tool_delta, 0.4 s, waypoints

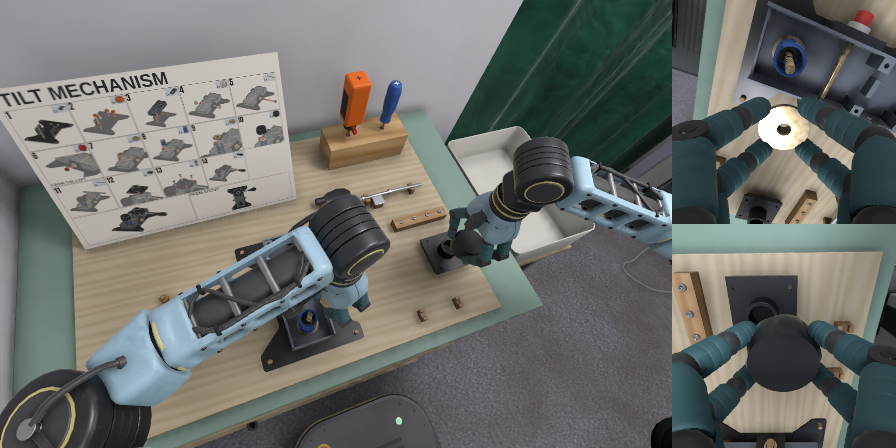R 308 570 284, 0 100 0, 34 0 -94, 35, tips 19 -27 130, 19 25 131, -19 26 131, -19 -27 131. L 54 557 172, 2 100 1, -64 0 77, 18, tips 19 17 130, 19 -17 130, -19 -17 130, -19 17 130. Base. Camera 692, 9 87 48, 99 -11 0

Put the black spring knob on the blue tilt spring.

R499500499499500500486t500513497i501477492m501479494r501522493 L540503501502501500485t500496498i500509497m500507497r500492498 B500500500
